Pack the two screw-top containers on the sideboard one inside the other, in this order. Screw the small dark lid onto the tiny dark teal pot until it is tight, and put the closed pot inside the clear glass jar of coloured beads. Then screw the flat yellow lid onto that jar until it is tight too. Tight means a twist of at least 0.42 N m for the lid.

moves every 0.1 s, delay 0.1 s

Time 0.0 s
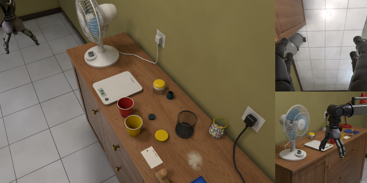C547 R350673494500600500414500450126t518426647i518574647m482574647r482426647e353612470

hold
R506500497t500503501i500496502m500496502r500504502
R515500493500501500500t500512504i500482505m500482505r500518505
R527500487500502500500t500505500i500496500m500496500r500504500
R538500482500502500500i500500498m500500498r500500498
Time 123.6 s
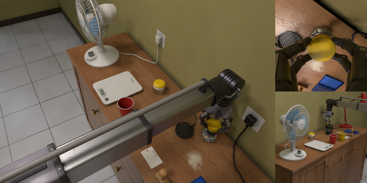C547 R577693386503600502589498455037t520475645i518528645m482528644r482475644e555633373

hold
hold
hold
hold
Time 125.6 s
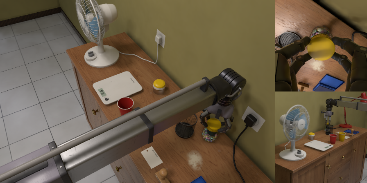C547 R577693386502600502589499454042t520471645i518530646m482529645r482472645e555631372

Rt500499500i500502500m500502500r500499500
Rt499494500i500506500m500506500r500494500
Rt499489501i500511500m500512501r500488501
Rt498489501m500512501r500487501
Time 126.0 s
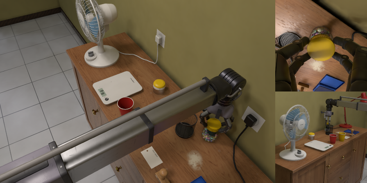C547 R577693386502600502589499453053t519466646i518535646m482535645r482466645e555631372

Rt499494501i500505501m500505501r500492501
Rr500498501
hold
hold
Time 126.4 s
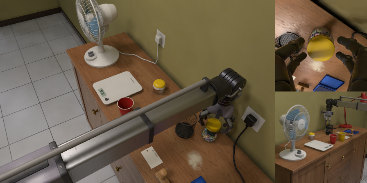C547 R577693386502600502588499453065t518459647i518541647m482540646r482459647e555631372

Rr500501500
hold
hold
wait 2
R500497500
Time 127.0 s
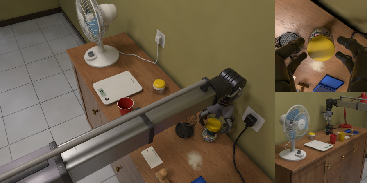C547 R577693386502600502588499453065t518459647i518540647m482540646r482460647e555631372

R500491500e500491500
R500482500e500483500
R500475500e500478500
R500469500e500475500
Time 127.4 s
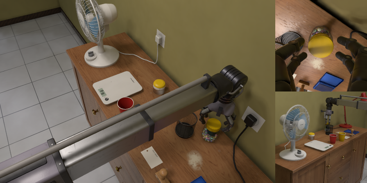C547 R577687386502600502588499453065t518459647i518540647m482540646r482460647e555625372

R500470500e500476500
R500470500e500476500
R500471500e500477500
R500472500e500476500
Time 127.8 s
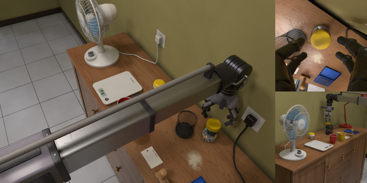C547 R577677386502600502588499453065t518459647i518540647m482540646r482460647e555615372

R500478500e500478500
hold
hold
R500501500
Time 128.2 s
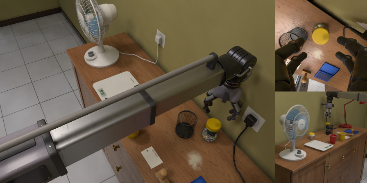C547 R577671386502600502588499453065t518459647i518540647m482540646r482460647e555610372

hold
hold
hold
hold
hold
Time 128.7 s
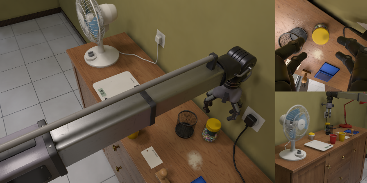C547 R577671386502600502588499453065t518459647i518540647m482540646r482460647e555610372

hold
hold
hold
hold
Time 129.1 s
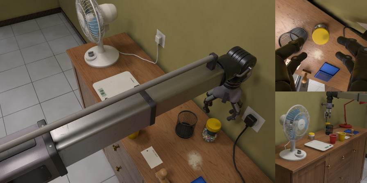C547 R577671386502600502588499453065t518459647i518540647m482540646r482460647e555610372

hold
hold
hold
hold
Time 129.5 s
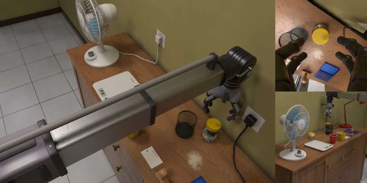C547 R577671386502600502588499453065t518459647i518540647m482540646r482460647e555610372

done
